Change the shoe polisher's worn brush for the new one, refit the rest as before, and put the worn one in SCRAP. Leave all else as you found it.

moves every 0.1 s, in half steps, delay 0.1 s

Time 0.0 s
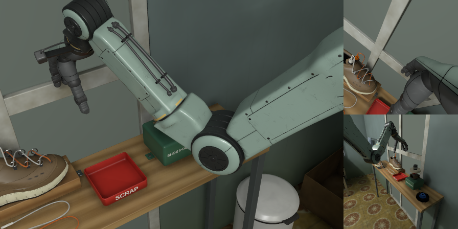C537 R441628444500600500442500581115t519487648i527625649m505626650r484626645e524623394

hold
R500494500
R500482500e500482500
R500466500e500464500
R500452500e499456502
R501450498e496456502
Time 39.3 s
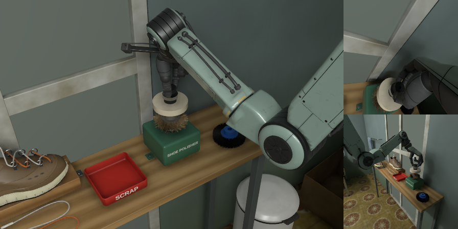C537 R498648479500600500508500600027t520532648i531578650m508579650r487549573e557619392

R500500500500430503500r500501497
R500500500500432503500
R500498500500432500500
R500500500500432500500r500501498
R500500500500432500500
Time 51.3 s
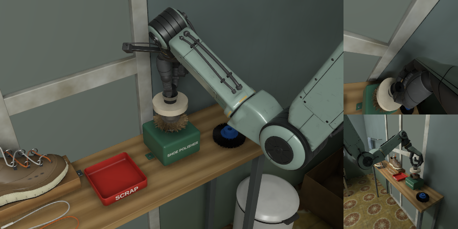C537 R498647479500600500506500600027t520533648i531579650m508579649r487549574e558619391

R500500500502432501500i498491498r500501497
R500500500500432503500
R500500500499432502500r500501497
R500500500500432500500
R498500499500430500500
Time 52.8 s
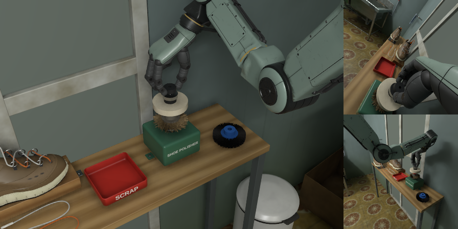C537 R498647479500600500411500454027t520532648i530578650m508578649r487552567e558606421

hold
hold
R501500498500504500500t501515496i499493498m500494498
R501500498500506500500t500506499i500498499m500498499
R498500499500508500500t501500500i500501500m500500499
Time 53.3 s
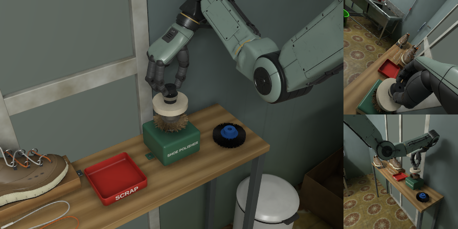C537 R498647479500600500416500446027t520532648i530578650m508578649r487552567e556605423

R498500499501516498500t501499500m500501500
R501500498501546498500i500501500
R501502498500574500500t501500500i500501500m500501500
R501500498500586500500t501498500i500503500m500503500
R500500500502586501500t500495500i500506500m500506500r500499503
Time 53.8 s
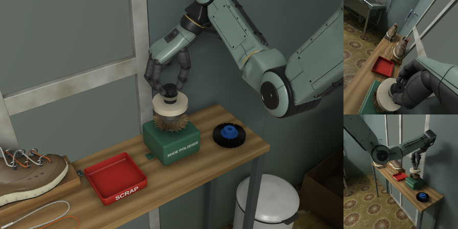C537 R498647479500600500403500476032t520529649i531580650m508580650r487552567e560610415

R500500500502584501500t500496500m500506500r500497507
R500500500502578501500t500498500m500504500r500497508
R499500502503574500500m500501500r500498508
R500500500503572500500r500499506
R500498500502570501500
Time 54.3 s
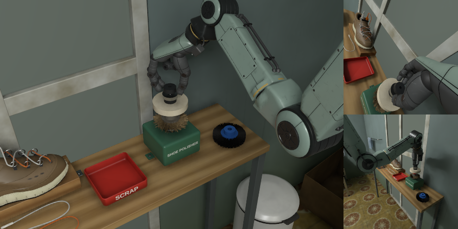C537 R498647479500600499413500550042t520526649i531586650m508587650r487549576e565619398

R500498500502570501500
R499498502501570498500
R499498502501570498500
R499500502501570498500
R500500500501568498500
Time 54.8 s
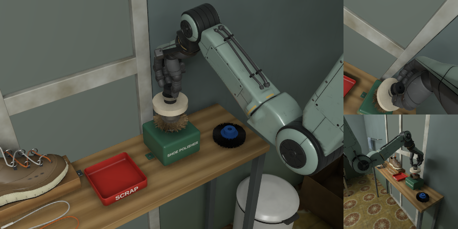C537 R498647479500600499456500590042t520526649i531586650m508587650r487548579e564621390

R500498500501572498500
R502500501501574498500
R499500502501570498500
R499498502500544500500
R500498500498516499500
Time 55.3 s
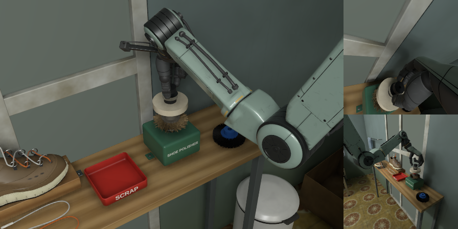C537 R498647479499600500528500596042t520526649i531586650m508587650r487548579e554618393

hold
R500498500
Rt500502500i500499500m500499500
Rt500505500i500496500m500495500
hold
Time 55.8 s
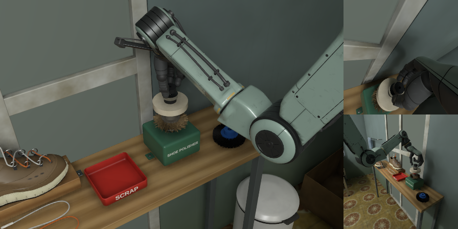C537 R498647479500600500535500594041t520526649i531586650m508586650r487548579e552617394

R502500501500498500500t499504500i500496500m500495500
R502500501500496500500t499504500i500496500m500495500
R500500500500496500500t500499500i500496500m500495500
R500500500500496500500i500496500m500501500
R500500500500494500500t500505499i500499500m500498499
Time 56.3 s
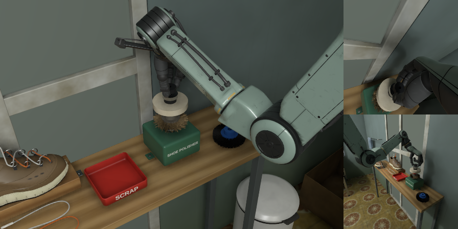C537 R498647479500600500533500594031t520530649i531580650m508580650r487548579e552617394

R500500500500488500500t500513497i499497499m500495498r500500498
R500500500500464500500t501519496i499494498m500492497r500500496
R500500500502438501500t500514497i499494498m500494498
R501500498502428501500m500493498r500500496
R502500501500428500500t501515496i499493498m500492497r500500497
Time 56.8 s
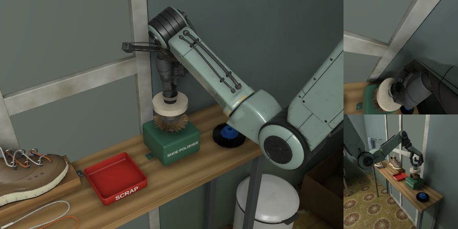C537 R498647479500600500513500599028t520532648i530579650m508579650r487548576e558619392

R502500501500430500500t501517496i499492498m500491497r500500497
R500500500500432503500t500519495r500501497
R500500500500432503500i499492498r500501497
R500500500500432500500r500501497
R500500500500430500500r500501497
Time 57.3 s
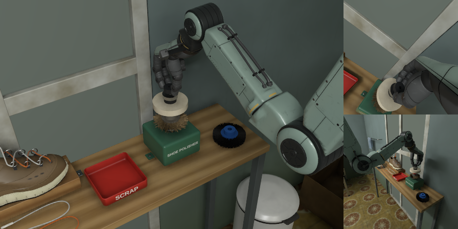C537 R498647479500600500443500582028t520532648i531579650m508579650r487549571e565621391

R499500502500428500500
R500500500500428500500
R500500500497426500500t501518495r500502499
R499500502497422500500
R499500502500420500500
